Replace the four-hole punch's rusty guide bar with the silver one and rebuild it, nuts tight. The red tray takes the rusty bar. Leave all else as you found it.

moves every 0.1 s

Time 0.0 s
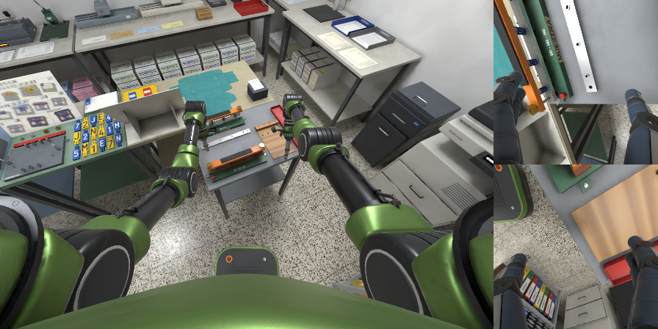C560 R546696388500600500501500600126t500425646i512574647m488574647e548609324 L442695404500588548499548412126t500575645i512426647m488426647e441635306

R500498496t500501500i500499500m500499500 L500499498t500499500i500501500m500501500
R500498497501501500500t500509500i500491500m500491500 L501499498500502500500t500491500i500509500m500509500
R500499498502504499500t500512500i500488500m500488500 L503499498501505501500t500488500i500512500m500512500
R499501499503507499500t500511500i500489500m500489500 L507500497501510503500t500489500i500511500m500511500
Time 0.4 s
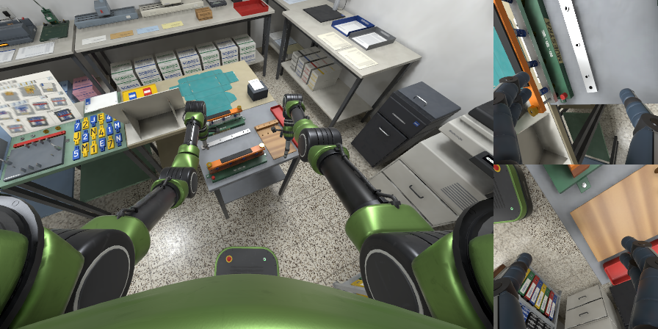C560 R546696389501600501503499600112t500435646i512564647m488564647e548609324 L442695404501588548496548412113t500566646i512436647m488436647e441635305

R499503500505511498500t500510499i500490499m500490499 L511501496501515504500t500489500i500511500m500511500
R499505501506515498500t500511500i500489500m500489500 L513501494500519505500t500489500i500511500m500511500
R498505501506518498500t500511500i500489500m500489500 L514502493499522506500t500489500i500511500m500511500
R498505501506519498500t500512500i500488500m500488500 L515501492499523506500t500489500i500511500m500511500
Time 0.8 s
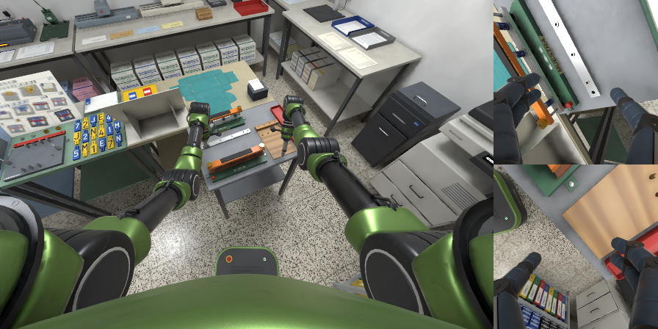C560 R546698390504600506519493598088t500447646i512552647m488552647e549616321 L446696403507588547475547415088t500553646i512448647m488448647e443636304

R497505501506520498500t500511500i500489500m500489500 L515502491498524507500t500489500i500511500m500511500
R497504500505520499500t500511500i500489500m500489500 L514502490498524507500t500489500i500511500m500511500
R497504499504520499500t500504500i500497500m500497500 L514502489497524507500t500499500i500501500m500501500
R497503498504520500500t500517498i500487499m500487499 L513502488497524507500t500489498i500508499m500508499
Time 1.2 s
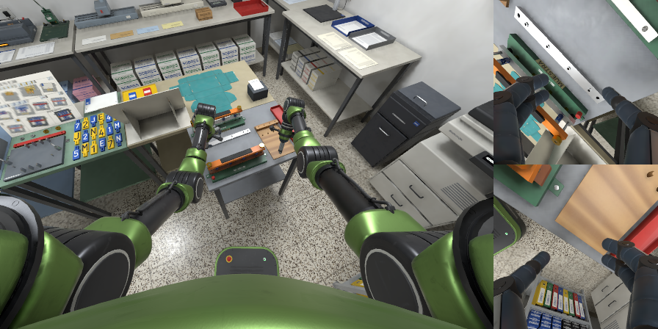C560 R545700391507599510541488591067t500457646i512542647m488542647e549621317 L451697400512590542450542425070t500544646i512457647m488457647e445637303

R496502497504521500500t500503500i500498500m500498500 L513502487496524507500t500496500i500504500m500504500
R496502495503521501500t500516497i500487498m500487498 L512502487496523507500t500489498i500509499m500509499
R495501494502521501500t500496500i500502500m500502500 L511502486495523507500t500476495i500520497m500520497
R495501493501521502500 L509501486495523507500t500501500i500500501m500500501
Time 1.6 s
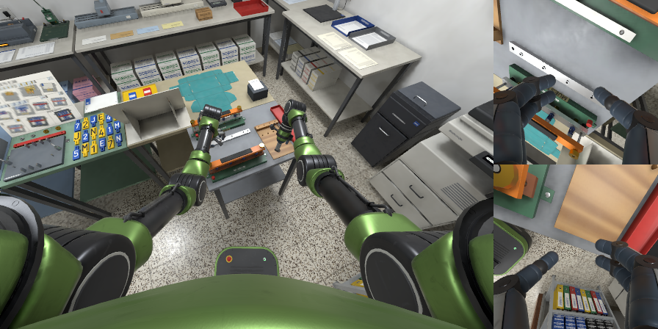C560 R543701390510599511561485578050t500467644i512534646m488534646e550627312 L455698396515593534429534439039t500527643i512471645m488471645e447638301

R494500491501521502500t500492501 L509502485494523508500i500496501m500496501
R494499490501521503500 L508501484494523508500i500490501m500490501
R493499489500520503500 L507501483493522508500
R492498488499520503500 L506500482493522508500
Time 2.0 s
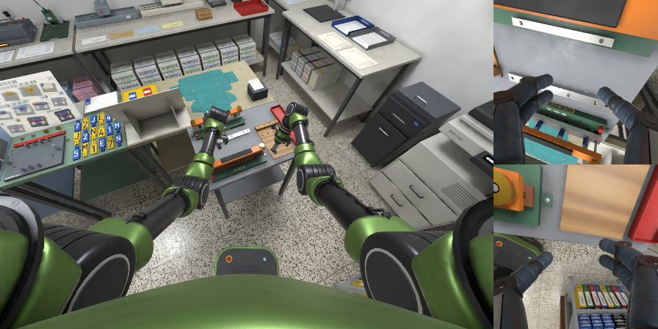C560 R541701387509599510578487562060t500461645i512538646m488538646e550632307 L458699391514596524413523457059t500538645i512463647m488463647e450639299

R491497487498520504500 L505500482492522509500
R490496485498520505500 L504500482492522509500
R490495484497520505500 L503499482491521509500
R489495483496519505500 L502498482491521509500
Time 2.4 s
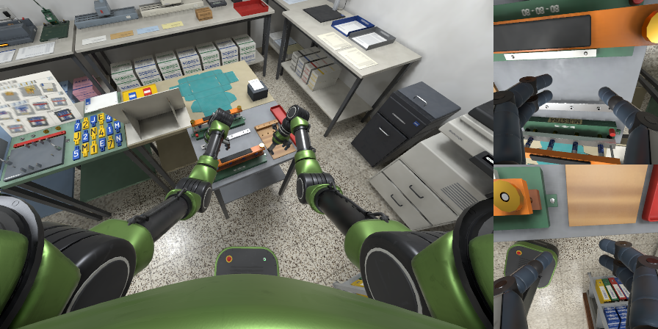C560 R538700383506600505590492543060t500461645i512538646m488538646e550637302 L459699385509599511403511479059t500539645i512462646m488462646e452640297

R489495484496518505500 L501497483491520509500
R490495486497515505500 L500498485492517508500
R492496488497512504500 L499498488493513506500
R495496492498508503500 L499498491495509504500
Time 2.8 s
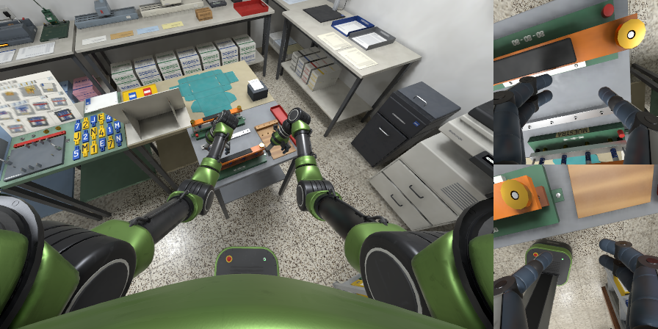C560 R535698379501600501596498528060t500461645i512538646m488538646e551641297 L458698380502600501400502497059t500539645i512462646m488462646e454641296

hold
hold
R499499498
hold
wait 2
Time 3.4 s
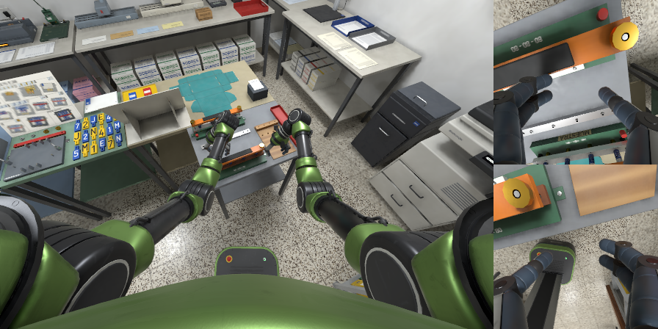C560 R534698378500600500597500525060t500461645i512538646m488538646e551642296 L459698380500600500400500499059t500539645i512462646m488462646e454641296

hold
R500498498 L499499498
hold
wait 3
R499497499 L500496499
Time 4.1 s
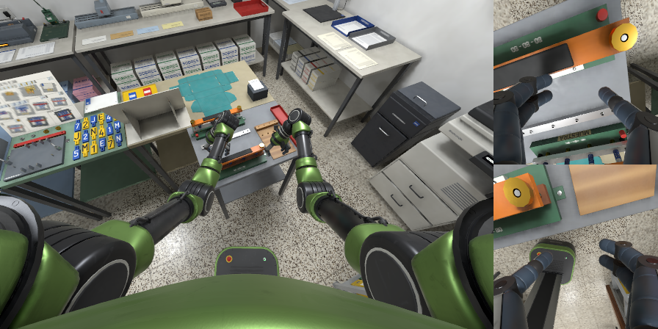C560 R535698378500600500597500525060t500461645i512538646m488538646e551642296 L458698379500600500400500499059t500539645i512462646m488462646e454642295

R499490499e500490502 L500489499e501489502
R499480499e500481502 L500480499e501481502
R500472498e500474502 L500472499e501474502
R500469498e500472502 L500469498e501472502
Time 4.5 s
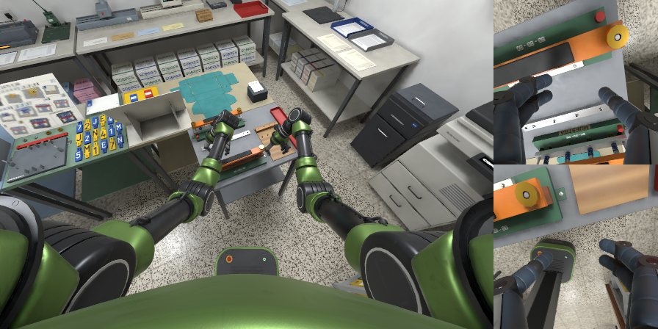C560 R534697378500600500597500525060t500461645i512538646m488538646e551643295 L458697379500600500400500500059t500539645i512462646m488462646e454643295

R500472498e500472502 L500472498e501472502
R500480499e500474503 L500480498e501474502
hold
hold
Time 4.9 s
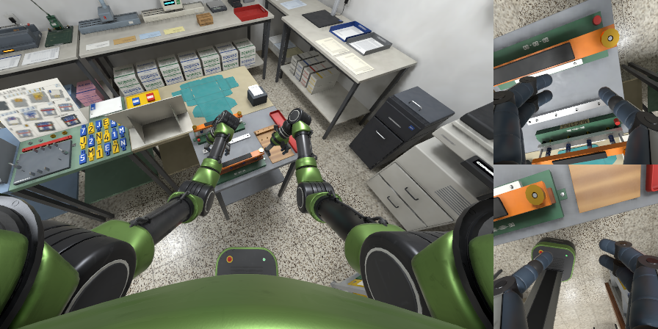C560 R534698378500600500597500525060t500461645i512538646m488538646e551642296 L459698379500600500400500499059t500539645i512462646m488462646e454642295

hold
hold
B500499501
B500493508
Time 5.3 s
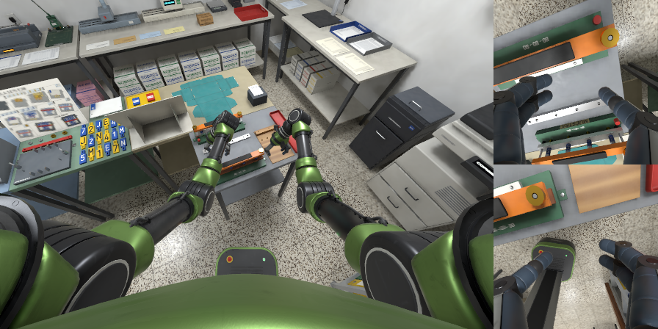C560 R535698378500600500597500525060t500461645i512538646m488538646e551642295 L459698379500600500400500499059t500539645i512462646m488462646e454642295

B501482521
B503469536
B504458549
B505449559
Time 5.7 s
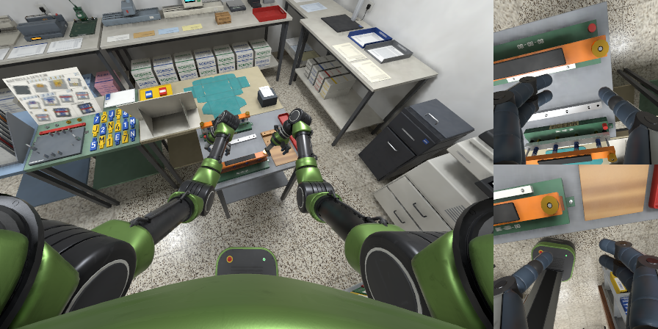C560 R536698378501600500597499525060t500461645i512538646m488538646e552642295 L460698379501600500400501500059t500539645i512462646m488462646e455642297

B506444566
R501499499 B507441568
B506443567
B506447563
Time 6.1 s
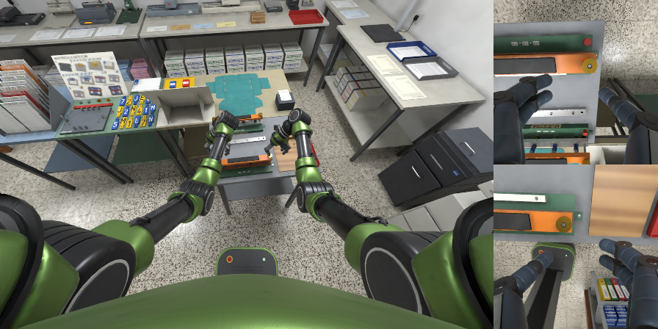C560 R534698378500600500597500525060t500461645i512538646m488538646e548642295 L458698380500600500400500499059t500539645i512462646m488462646e452642297

B505455554
B503465542
B502477528
B501489513
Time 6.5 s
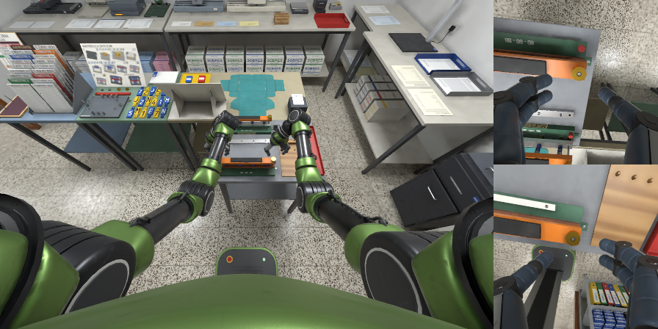C560 R533698378500600500597500525060t500461645i512538646m488538646e548642295 L457698379500600500400500499059t500539645i512462646m488462646e452642295

hold
hold
hold
hold
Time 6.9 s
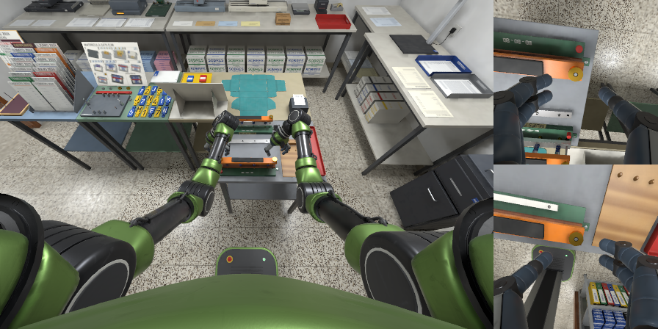C560 R535698378501600500597499525060t500461645i512538646m488538646e552642296 L459698379501600500400501499059t500539645i512462646m488462646e455642295

hold
R501507498t500503500i500497500m500497500 L501506498t500497500i500503500m500503500
R499514497t500505500i500495500m500495500 L499514498t500495500i500505500m500505500
R497522496 L497522497
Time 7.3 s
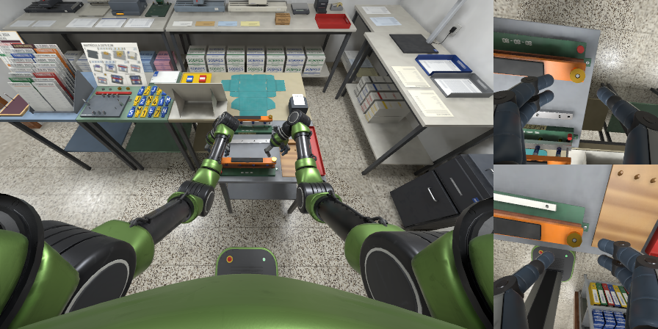C560 R534700378500600500597500525056t500463645i512536646m488536646e550642295 L458700379500600500400500500056t500537645i512464646m488464646e453642295

R497525496t500505500i500495500m500495500 L497526496t500495500i500505500m500505500
R498525497t500505500i500495500m500495500 L497526497t500495500i500505500m500505500
R499523498t500503500i500498500m500498500 L499523497t500497500i500502500m500502500
R500519499t500514497i500489498m500489498 L500519498t500486497i500511498m500511498
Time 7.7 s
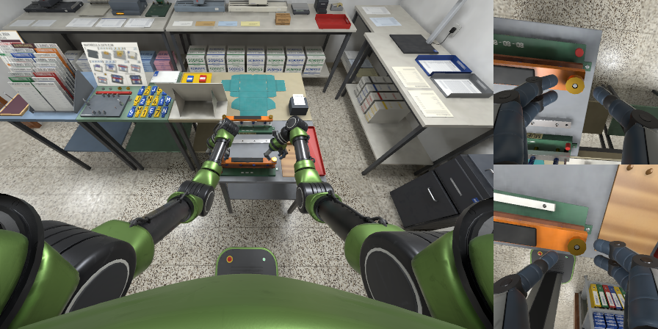C560 R534709377500600500597500525045t500469645i512531647m488531647e551642295 L458709378500600500400500499045t500531645i512469646m488469646e454642295

R500516499t500504499i500497499m500497499 L500516499t500496499i500503499m500503499
R500510498t500513497i500489498m500489498 L500510499t500487497i500511498m500511498
Rt500494502i500503501m500503501 L499505499t500506502i500497501m500497501
hold
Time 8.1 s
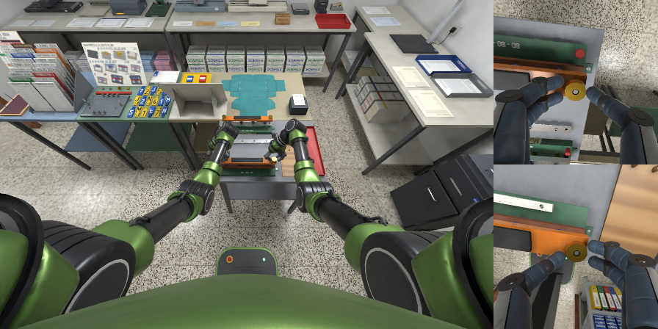C560 R534712377500600500597500525031t500476644i512525646m488525646e550642296 L458713379500600500400500500031t500524644i512475646m488475646e454641296

Lt500509502
Lt500504501
hold
R500500499t500505500i500495500m500495500 Lt500495500i500504500m500504500
R500500500i500495500m500495500 L500499499
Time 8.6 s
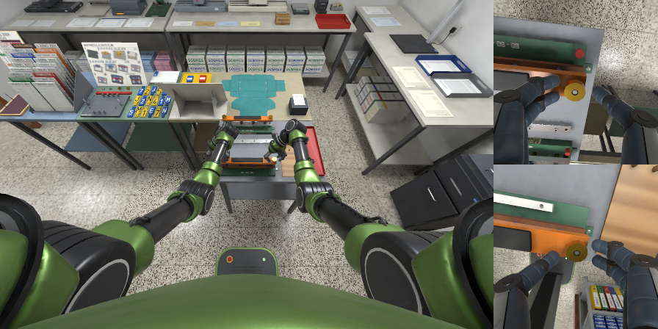C560 R534712377500600500597500525041t500470646i512528646m488528646e550642296 L458713379500600500400500499042t500530646i512472646m488472646e454641296

Rt500506500 Lt500494499i500505500m500505500
Rt500506500i500495500m500495500 Lt500494500i500504500m500504500
Rt500505500i500496500m500496500 Lt500495500i500504500m500504500
Rt500506500i500496500m500496500 Lt500496500i500504500m500504500
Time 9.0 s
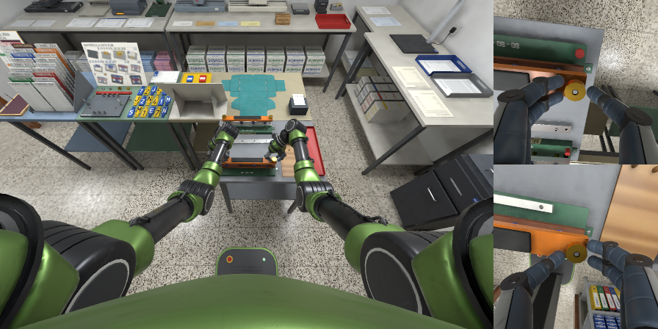C560 R534713377500600500597500525027t500478646i512522646m488522646e550642296 L458713379500600500400500499028t500522645i512477646m488477646e454641296

Rt500506500i500496500m500496500 Lt500495500i500504500m500504500
Rt500505500i500496500m500496500 Lt500499500i500504500m500504500
Rt500500499i500501500m500496500 Lt500501500i500504500m500504500
Rm500496500 Li500504500m500504500
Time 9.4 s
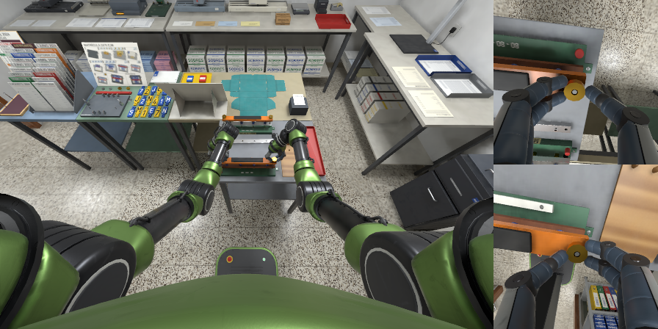C560 R534713377500600500597500525020t500481646i512520647m488518646e551642296 L458713379500600500400500499022t500521646i512482646m488481646e454641296

Rm500495500 Li500504500m500499500
Li500505500m500499500
Rt500506498i500495499m500497499 Lt500487495i500508497m500509497
Rt500516494i500488496m500491496 Lt500474489i500517493m500519493
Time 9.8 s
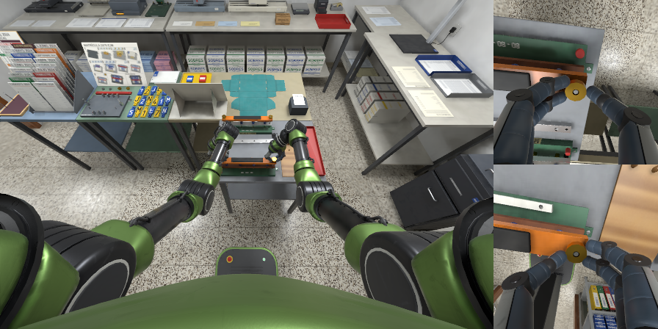C560 R534713377500600500597500525021t500480645i512521646m488515647e550642296 L458713379500600500400500499021t500521645i512484647m488482646e454641296

Rt500517493i500487496m500489495 Lt500476490i500516493
Rt500517493i500487496m500488495 Li500516493
R500499500500497500500t500519492i500485495m500485494 L500499500500497500500t500476488i500519491m500519492
R500499501500493500500t500522489i500482493m500483492 L500499501500493501500t500473486i500522489m500522490
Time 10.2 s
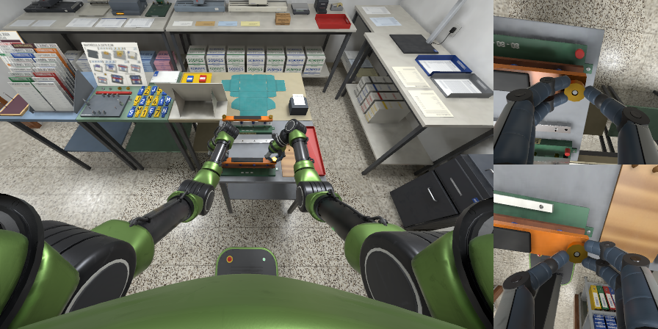C560 R534713377501600500597500526017t500483644i512519646m488514646e550642296 L458713379501600500400501499017t500519644i512485646m488484646e454641296

R499500501500486501500 L500499501500486501500t500470484i500524488m500524489
R499500501501480501500t500524488i500480492m500482492 L500499501500480501500t500469483i500525488m500526488
R499499501501472501500t500527487i500478491m500480491 L499499501500472500500i500524488
R499499502500463500500t500529484i500475489m500477489 L499499501500463500500
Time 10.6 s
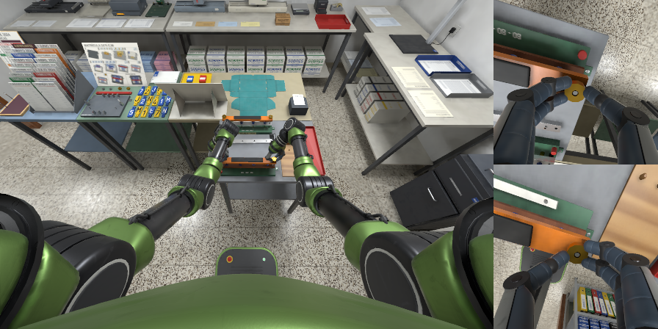C560 R534713378500600500590500543015t500484644i512518646m488513645e550639301 L458713379500600500402500480016t500518644i512487645m488483646e455638301

R499499502500452500500t500531483i500475489 L499499501500453500500
R499499502500443500500m500477489 L499499501500443501500i500520490m500527487
R499499502500436500500 L499498501500436501500
R498499502500432500500 L498498501500432501500
